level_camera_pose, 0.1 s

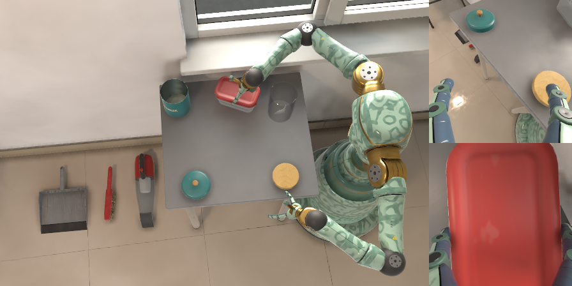R 28 1756 840, -34 93 12, 34 0 94, 83, tips 0 -50 96, 0 57 92. L 158 1661 375, -60 66 45, 59 0 80, 83, tips 0 50 96, 0 -49 97. Camera 1839, -3 94 34, 100 3 0
R507939460466593512534500594083t500500500i500500500 L540915344440566545559500580083t500500500i500500500

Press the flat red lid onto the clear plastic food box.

R507939460466593512534500594081t500507503i500490505
